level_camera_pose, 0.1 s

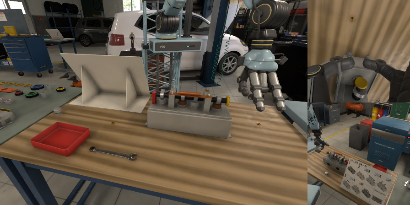R 367 253 523, 0 100 -9, -2 -9 -100, 17, tips 0 -21 158, 30 123 159, 0 19 160, -30 121 161. Base. Camera 394, 0 47 88, 100 0 0
R592563381500600491498491400017t500500500i500500500m500500500r500500500 B500500500

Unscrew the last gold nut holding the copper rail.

R582559379498600493478493403017t500501500i500502498r500504496
